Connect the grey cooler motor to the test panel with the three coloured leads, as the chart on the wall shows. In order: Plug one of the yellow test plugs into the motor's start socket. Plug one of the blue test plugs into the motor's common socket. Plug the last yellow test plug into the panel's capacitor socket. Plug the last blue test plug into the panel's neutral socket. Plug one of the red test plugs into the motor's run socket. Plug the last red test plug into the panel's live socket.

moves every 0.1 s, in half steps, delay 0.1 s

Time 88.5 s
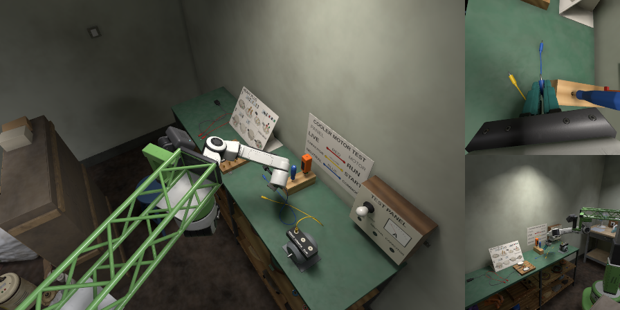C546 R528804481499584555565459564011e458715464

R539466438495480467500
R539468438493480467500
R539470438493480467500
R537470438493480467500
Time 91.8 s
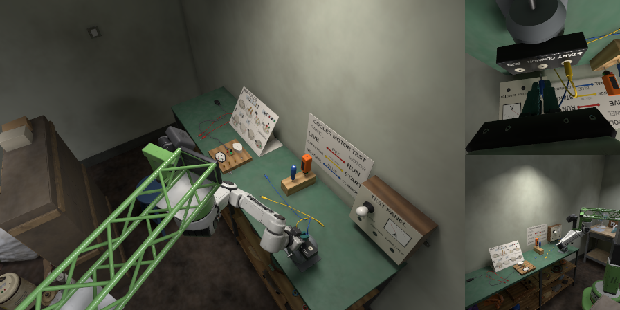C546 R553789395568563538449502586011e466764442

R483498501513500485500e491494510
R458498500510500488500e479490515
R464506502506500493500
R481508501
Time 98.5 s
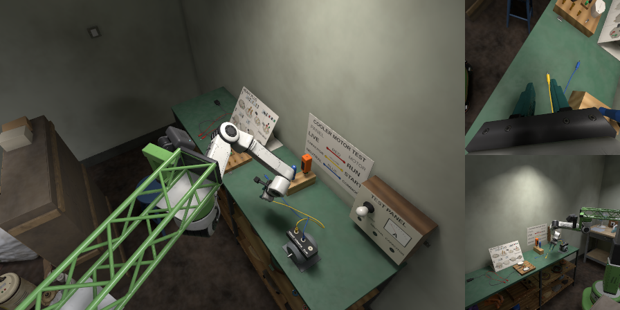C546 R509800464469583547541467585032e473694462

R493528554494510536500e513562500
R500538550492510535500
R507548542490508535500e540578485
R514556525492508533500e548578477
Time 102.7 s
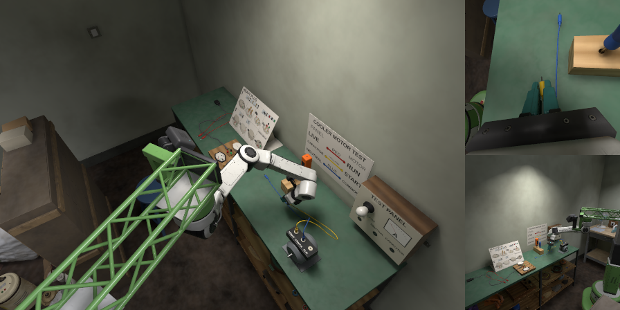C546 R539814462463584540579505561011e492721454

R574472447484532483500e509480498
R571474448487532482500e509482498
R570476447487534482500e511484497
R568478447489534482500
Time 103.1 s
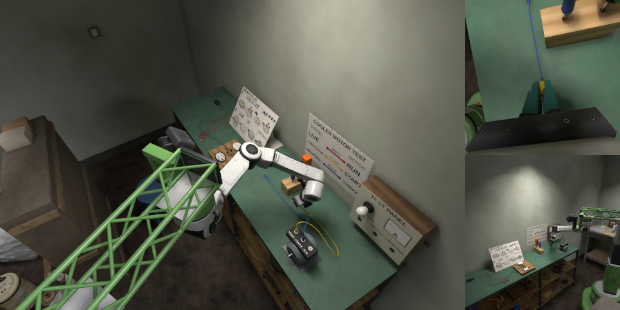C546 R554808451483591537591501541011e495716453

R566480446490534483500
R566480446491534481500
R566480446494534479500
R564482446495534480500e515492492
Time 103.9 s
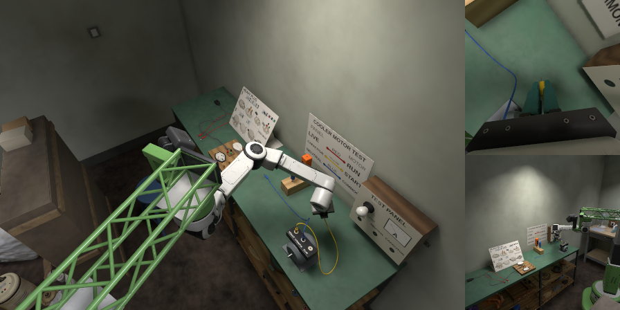C546 R581801428525593528597476492011e500713450

R563488441504534478500
R564488439506532479500e529500479
R563488435509532478500e532500476
R563490433509532476500e533504474
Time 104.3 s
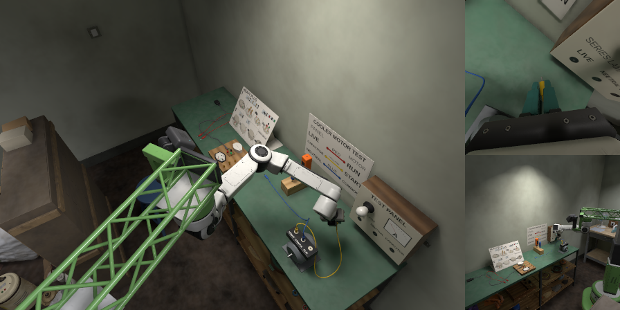C546 R595798416545587523588463469011e505714447

R566494432509530476500e536508469
R566496430511530476500e540516462
R566498423513528477500e539520459
R567502420516528475500e544526450
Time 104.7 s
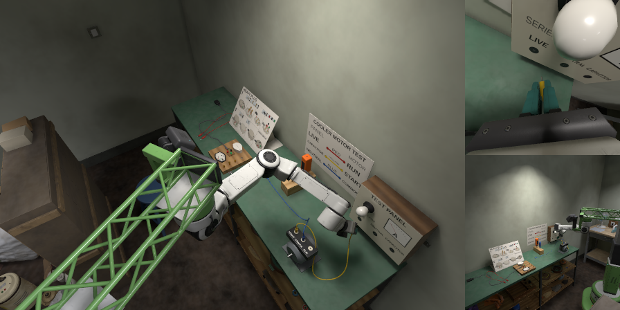C546 R610797399565575516569452446011e515717438

R573508415518526474500e549530439
R573514413517524476500e549536431
R569520422514518479500e544538429
R562520437511514482500e539534430
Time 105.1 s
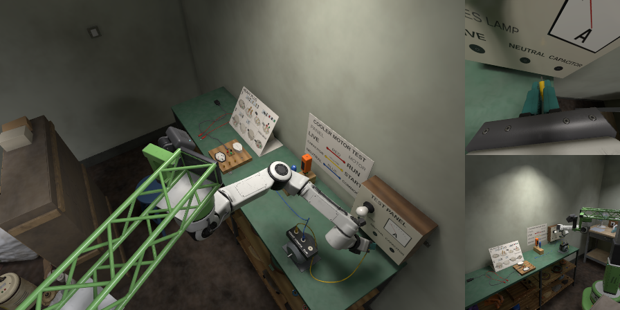C546 R624799384577563512552450431011e523722428

R551516467508508488500e525522449
R540508493504504495500e515512469
R523502507
hold
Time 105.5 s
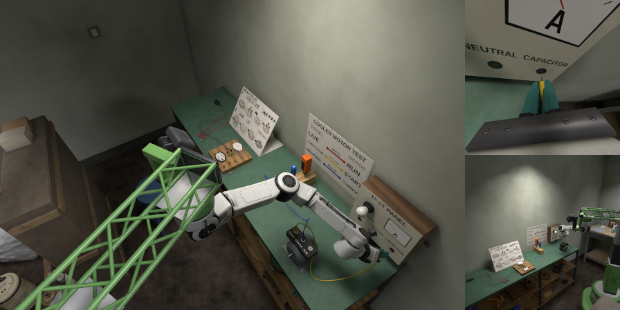C546 R634802378582556511544450426011e529726417

hold
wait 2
R505500504501502498500
R508500507501504498500
R508500507
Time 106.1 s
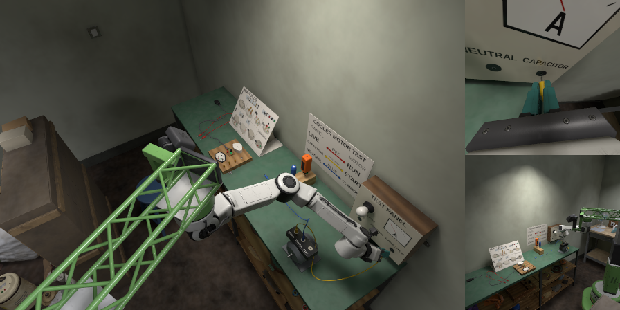C546 R635802378582556510543450425011e529727416

R507498504
R506498502
R507498504
R509500505
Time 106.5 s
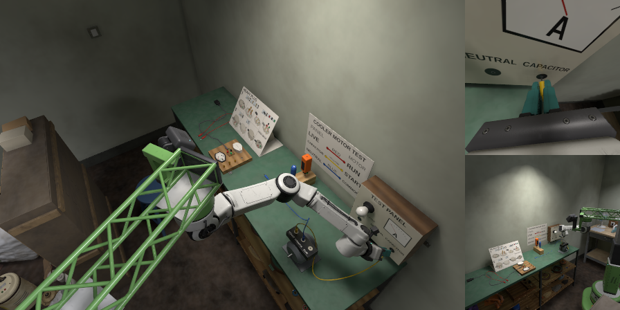C546 R636802379582556509543450425011e529727416

R512500508
R514498508
R518498511502498499500
R518498511
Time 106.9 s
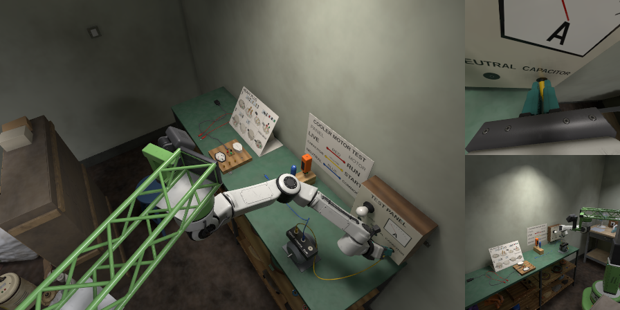C546 R638802380582556509543450425011e530726415

R521498514
R519496514
R512496510
R505498506
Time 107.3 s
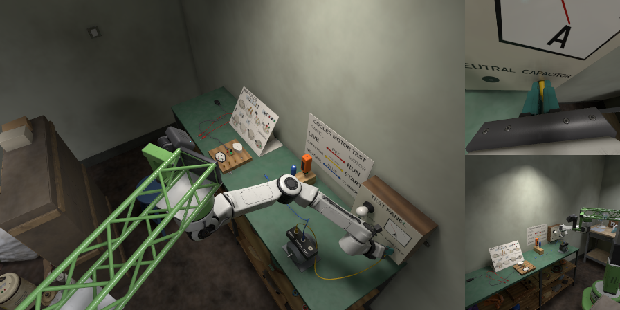C546 R639802381582557509543450425011e531726414

R498500501501500498500
R496500499
hold
hold
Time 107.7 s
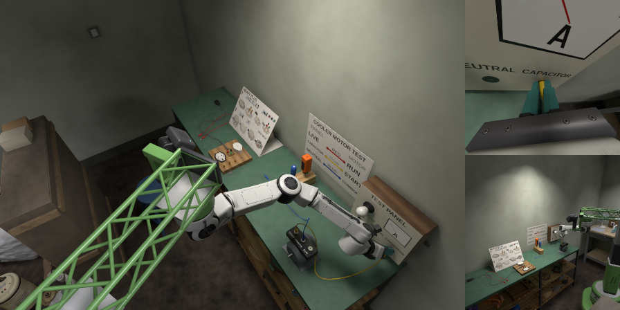C546 R639802381582556509542450424011e531727415

R496500499500500500510
hold
hold
hold
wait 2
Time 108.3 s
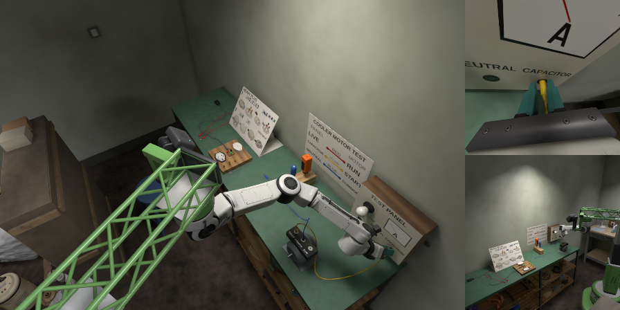C546 R639803381583556509542450424021e530727415

R500498500
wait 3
R482488499
R461474499500498500500
R439468518499496504500
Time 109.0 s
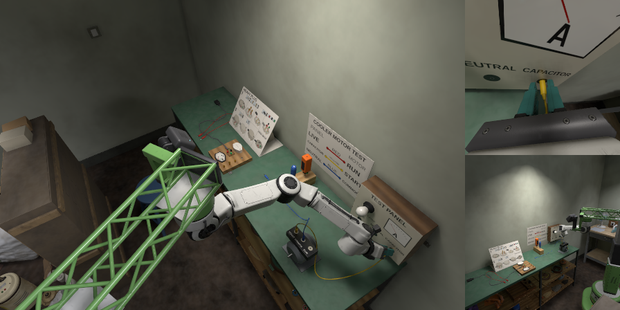C546 R637802380582556509542450424021e530726416

R424470540500492508511e463464568
R413474562499490510500e455460574
R408480571499488512500
R408486579499484516500
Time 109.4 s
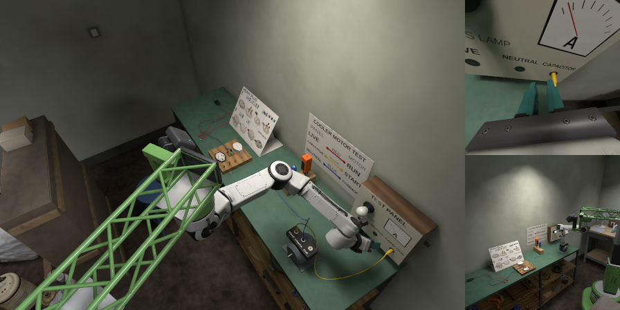C546 R622795387580559513548451427021e522720430

R410488580501482517500
R411490582501480517500e446462555
R410494586501478517500e449462548
R412496587501476519500
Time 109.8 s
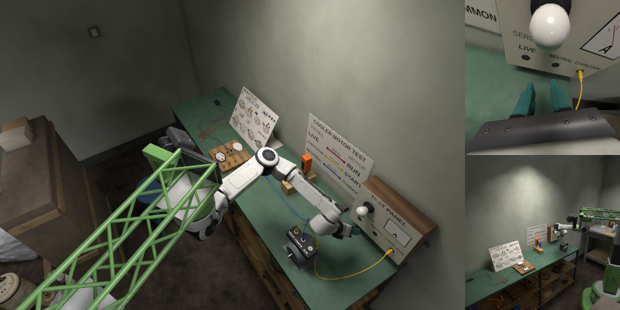C546 R604793404571567522561457433032e511713443

R412500589503476520500
R413502591503476518500
R415504592506474516500
R415506592506472516500e457474527
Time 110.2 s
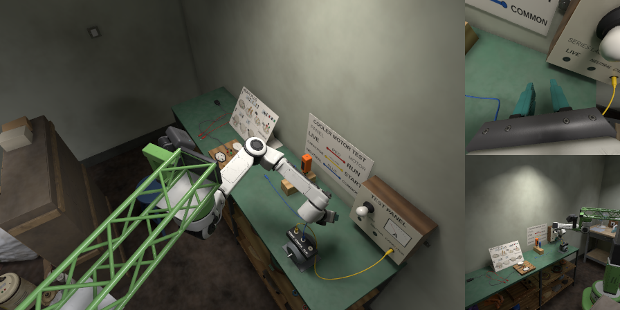C546 R585792422557575534576467444032e499707452

R417508592508472517500
R418510595508472515500
R420512595508472515500
R422514596511472514500
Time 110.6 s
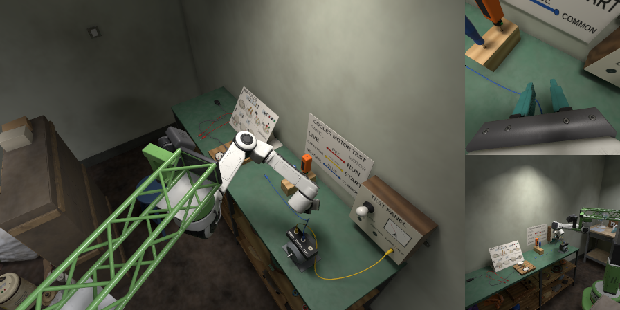C546 R568794441541578547589478459032e489703457

R424516595511474514500e463494514
R426518597511474512500e469496512
R428520598514476510500
R430524596514478508500
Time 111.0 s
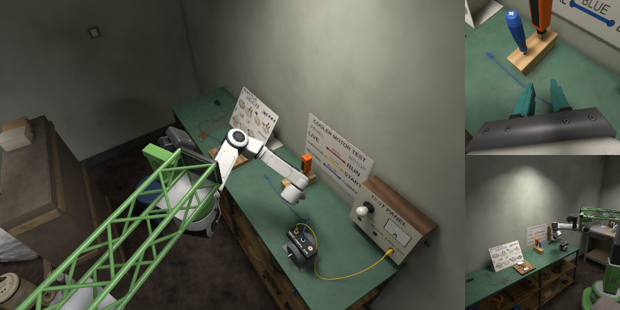C546 R552798461523578559596489476032e481702460

R432528597512478508500
R435530596512480508500
R437532596513482506500e475518507
R441536595512484503500e480520505
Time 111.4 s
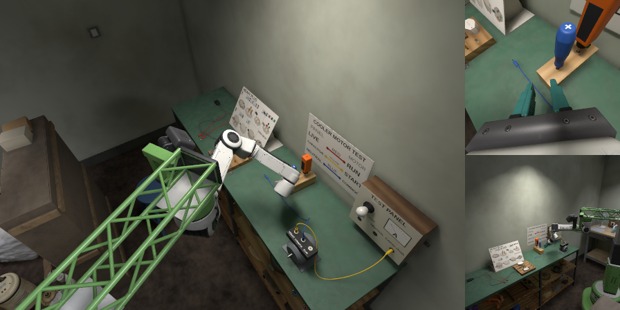C546 R536804484507572569600497492032e473706463

R443540596510486503500e476534503
R447544595507490504500e459554505
R452548592506494502500e460556503
R461550584e469552499
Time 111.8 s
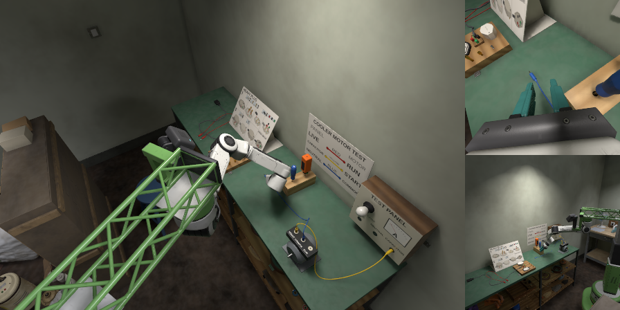C546 R525812502500568574600500501032e468712463

R470546573e474548497
R482542547500500500500e477552493
R491534522
R500520506
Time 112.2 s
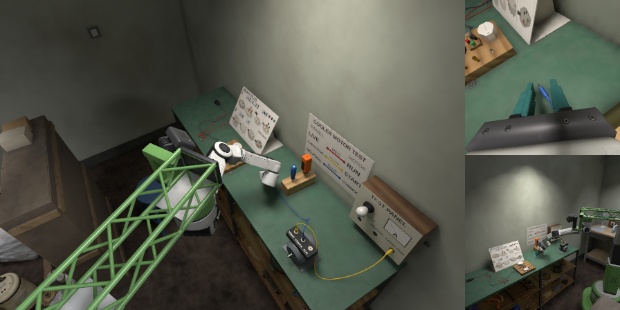C546 R519822517498567574600500502032e462723463

hold
hold
R501498498
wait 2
R500508500
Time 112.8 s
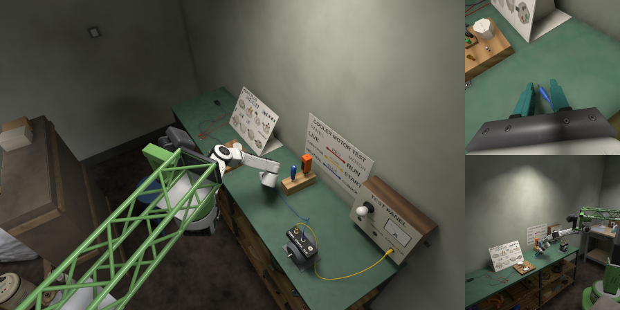C546 R518825518499567574600500502032e462726462

R501518502
R502526501500502500500
R502528501
R500522500500502500500
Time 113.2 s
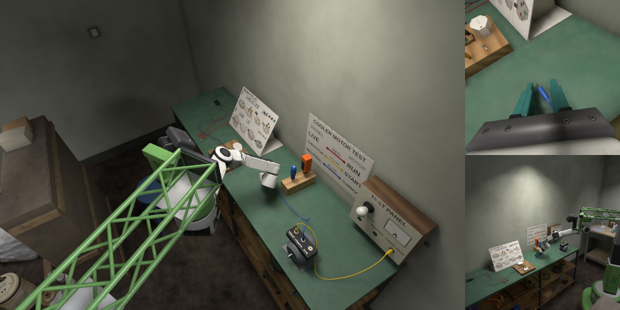C546 R519828518499567574600500502032e463728461

R501516498
R501510498
R502508501
R500504500
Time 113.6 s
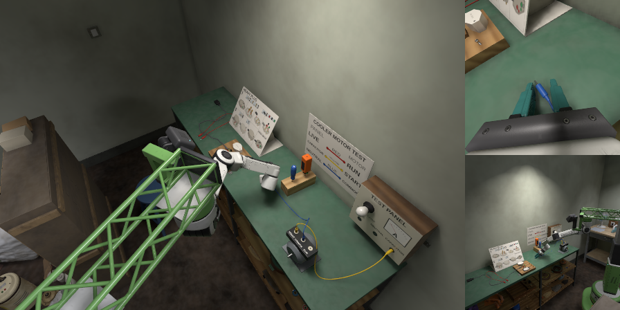C546 R519832518500567574600500501032e464731460

hold
R500504500500500500468
hold
hold
hold
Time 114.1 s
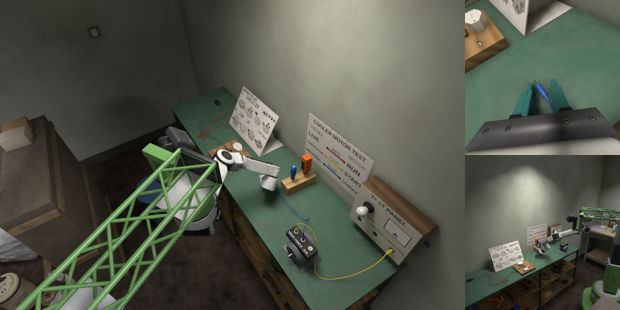C546 R519832518500566575600500501031e464731460

hold
hold
hold
hold
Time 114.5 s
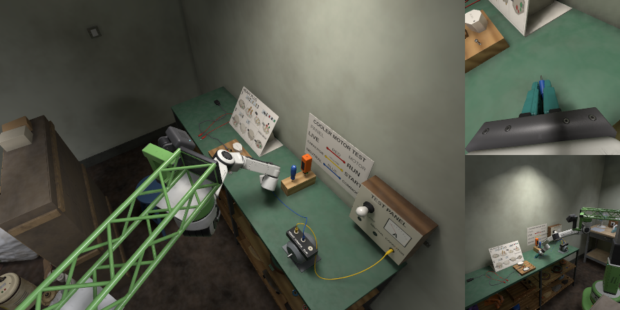C546 R519832518500566575600500501011e464731460

hold
R501484496
R503464488
R514444467
R526440439
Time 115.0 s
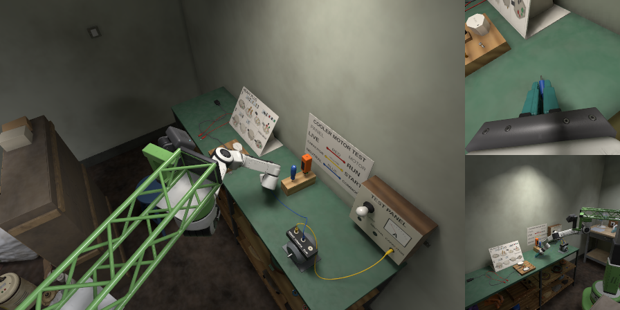C546 R519827517500567575600500501011e463729461

R537436423
R541438416e524458505
R545444411498502501500e533462501
R549448410498506501500
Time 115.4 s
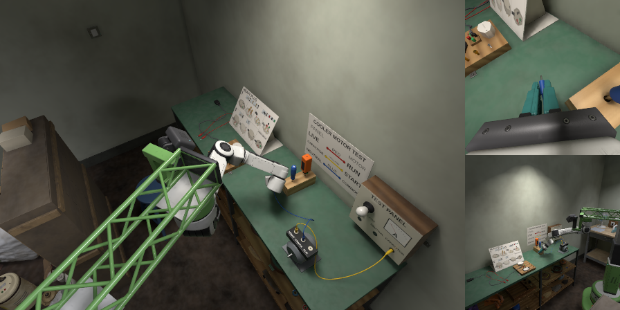C546 R527814500500567574600500500011e465720463

R554450409496512501500
R556454408493516502500
R558458409493522502500
R560464407493526502500
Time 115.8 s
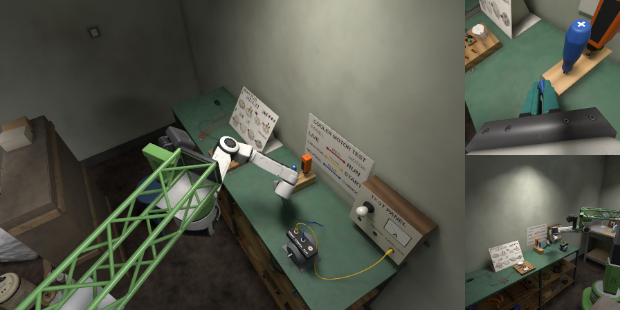C546 R538804482506570571600501491011e471714462

R565466406494528500500e543478490
R567468407494530500500e548476487
R569474406494532500500e548478487
R571478406496534501500
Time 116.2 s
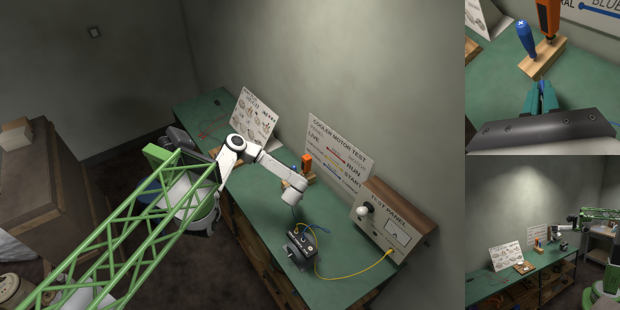C546 R552798462520573565595500470011e480709460

R575480407496536499500
R575484407497536497500
R576488410499536496500
R579492408501536496500
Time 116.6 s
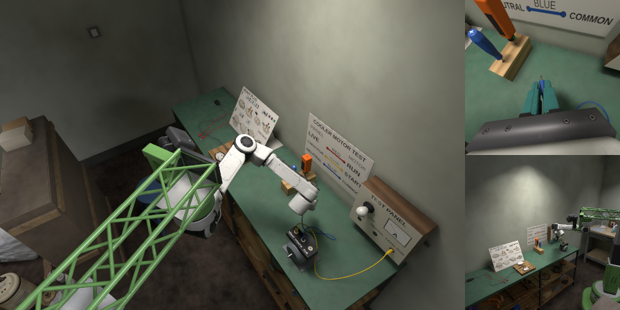C546 R567794443536574556585499447011e490707456

R580494411504536495500e563500462
R582498411504534495500
R583502416506532493500
R583506416506530493500
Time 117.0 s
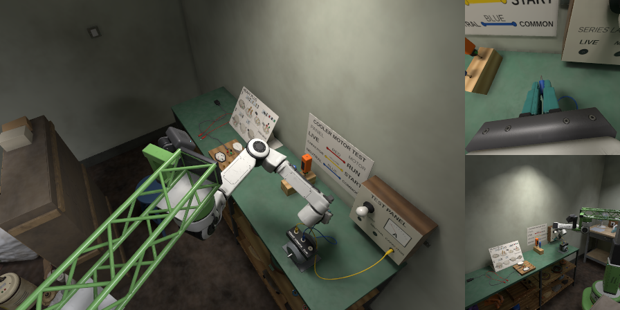C546 R585793424552571547569498428011e503708449

R584510418506528493500
R586514421506526493500
R586520425506522493500e561524434
R587524430506518493500
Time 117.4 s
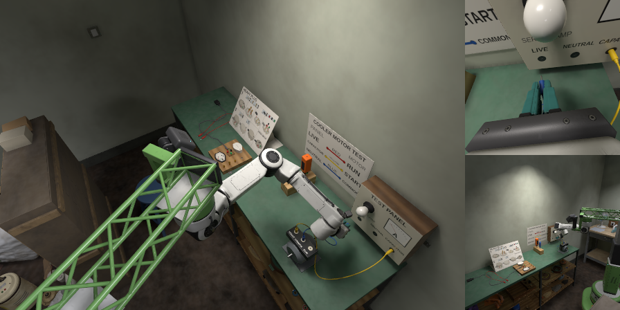C546 R602796408563567539554499416011e516713438

R582528441504512495500
R572526454
R556518479
R538508497
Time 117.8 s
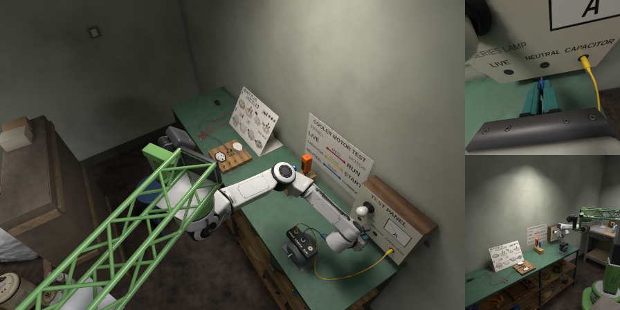C546 R619801396567564536548500412011e526719424

R521502506
hold
hold
hold
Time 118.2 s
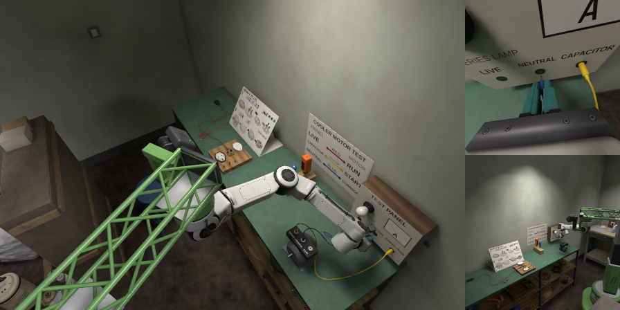C546 R623802397568564536548500412011e528721421

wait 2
R505500504499500502500
R511498505
R511498505
R505500504
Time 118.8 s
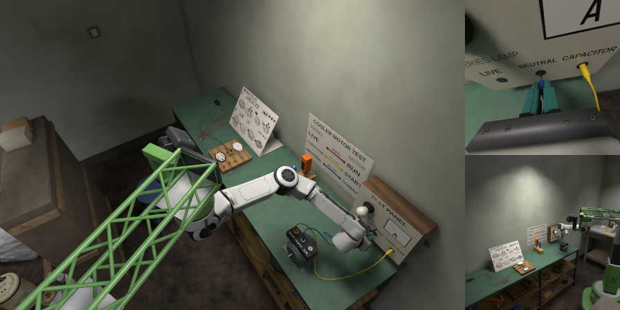C546 R624802397567565536548500412011e529721420

R505500504
R507500504
R509498505
R510498507
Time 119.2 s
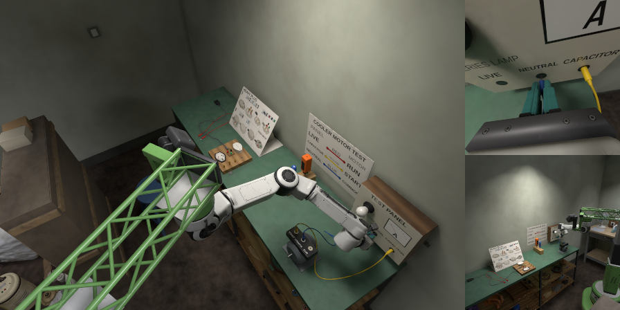C546 R625802398567565536548500412011e529721420

R514498508
R518498509
R520496510
R521496512501500496500
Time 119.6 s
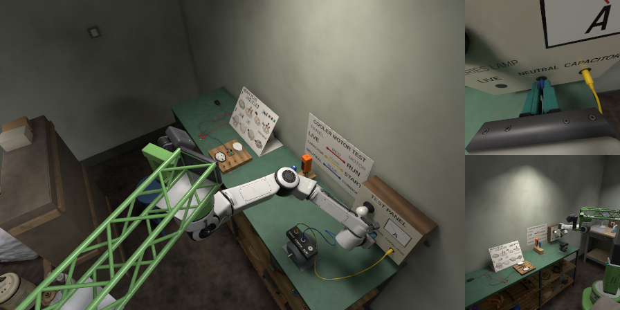C546 R627802399566566536548500412011e529721419

R519496512
R512496508
R505498504
R498500499501500498500
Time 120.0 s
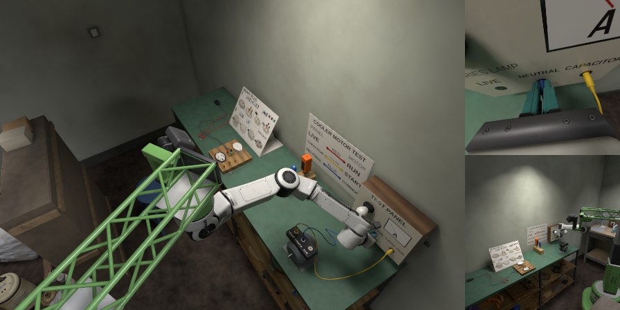C546 R628802400566566536548500412011e529721419

R496500499
hold
hold
R498500499500500500510
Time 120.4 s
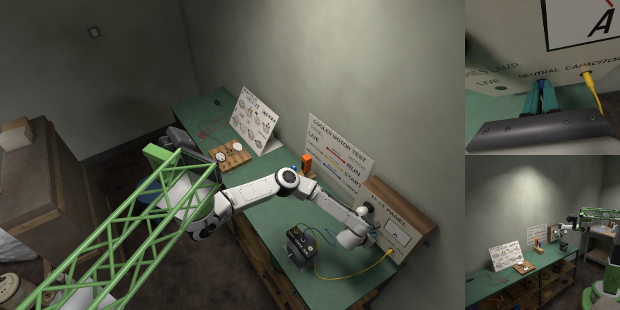C546 R628802400567565536548500412011e529721419

hold
hold
hold
hold
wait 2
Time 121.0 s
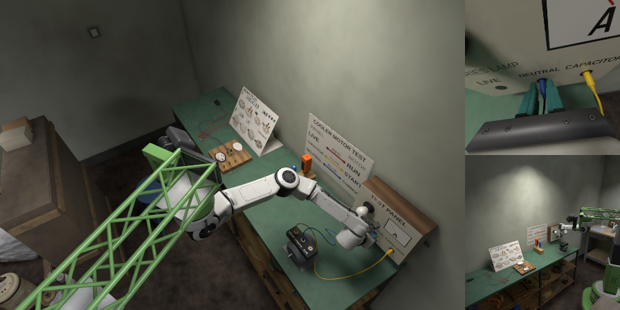C546 R627802400567565536548500412021e529722419

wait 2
R484484491
R467470486499500502500e494466521
R444458498497500510500e482456541
R428456517493500517514e466448561
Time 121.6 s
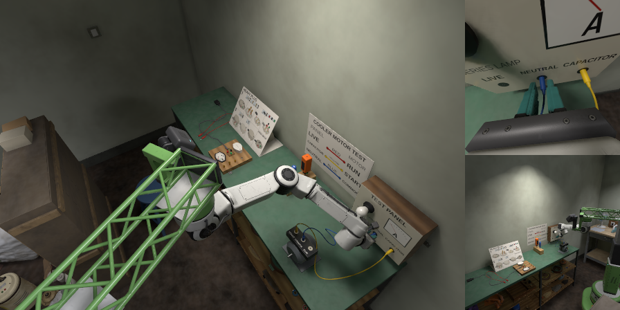C546 R624799398567565536548500412021e528719421

R418454539488502526500e452440573
R416456551486504533500
R423454557485504537500
R428456554483502537500
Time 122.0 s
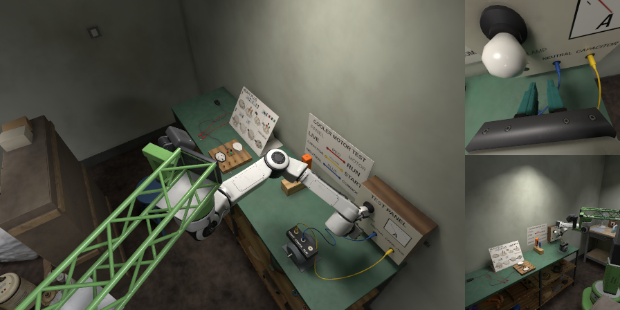C546 R606789406553580529546502411031e517705438

R433454551483502537500
R437454550483504537500
R439450551481504536500
R439448551481504538500
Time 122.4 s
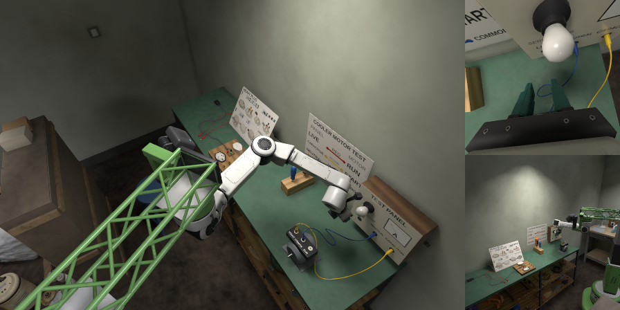C546 R594781415534592519544503410035e508700445

R438440555481504536500e462474524
R438436555481504536500
R443434554483504530500
R451438548486504525500
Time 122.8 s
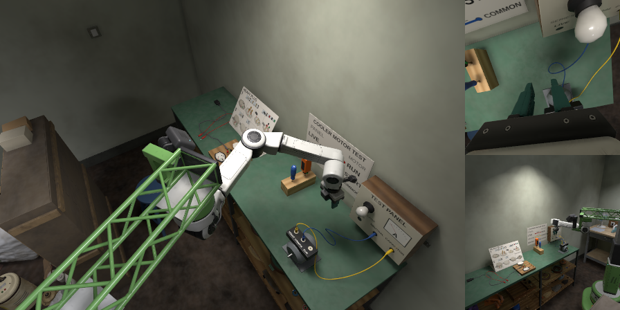C546 R581769426510599506541501409035e500695451

R462452539491502518500
R476466526495500511500
R488482513498500506500
hold
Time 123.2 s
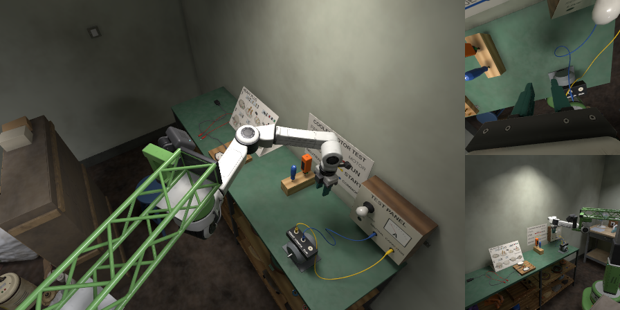C546 R573759434497600498539500408035e495692453

R500498500
hold
hold
B502502503
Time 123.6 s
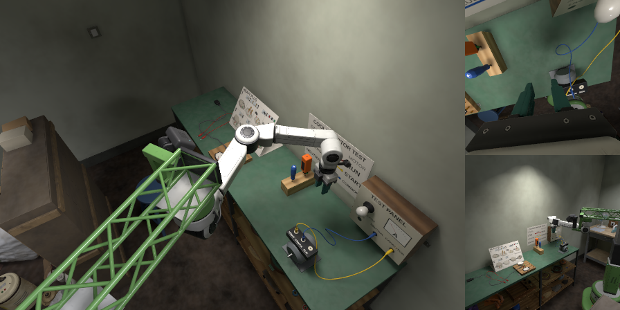C546 R573758434495600498539500408035e495692453

B506506511
B512513522
B518520533
B523525543
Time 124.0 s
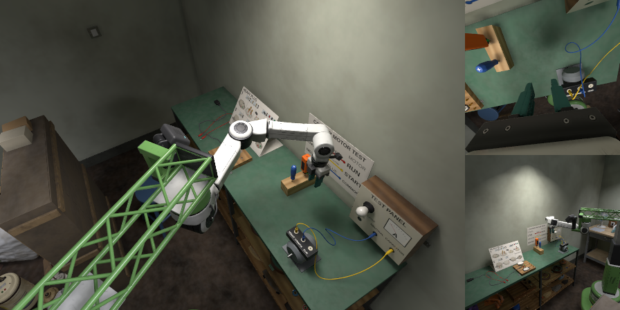C546 R565758448495600498543500410035e489692460

B526530551
B529534557
B531536560
B531536561
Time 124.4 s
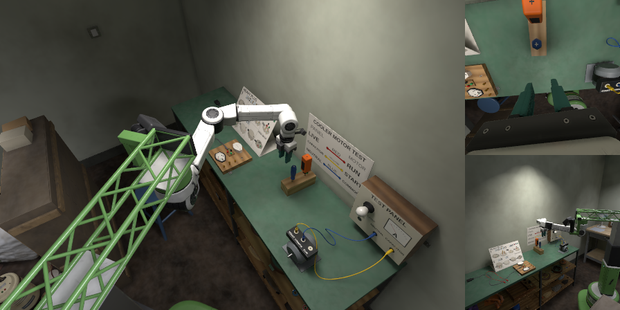C546 R529758494496600497559500419035e449692494

B530535559
B528532554
R501500498 B525527547
B520522538
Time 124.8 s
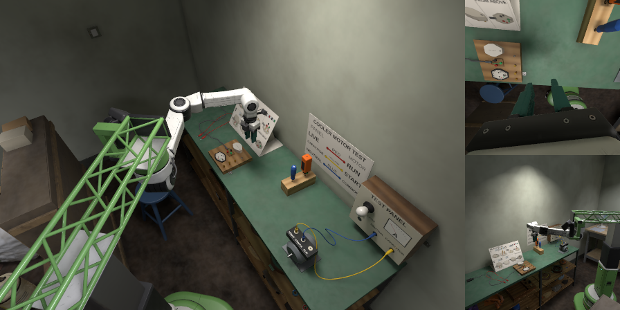C546 R490758529497600496572500430035e411692516

B514516527
B508509514
B504502506
B505500505
